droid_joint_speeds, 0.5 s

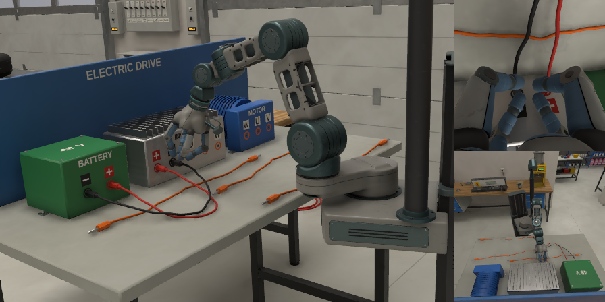R joints -44 71 14 105 -13 38 -41, 621 -39 945, 42 -1 -91, 83 41 37, 25, tips 0 -23 154, 20 0 150, 0 21 157, -21 0 157. Torso joints 530. Base. Camera -110 1549 1431, 33 -90 -27, -94 -33 -6

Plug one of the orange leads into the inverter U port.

[-0.13, -0.29, -0.10, -0.13, 0.04, 0.32, -0.25, 0.75, 0.000, -0.010, 0.004, 0.017, 0.000, 0.010, 0.000, 0.009, -0.001, -0.008, 0.000, -0.001, 0.000, 0.000, 0.000, 0.000]
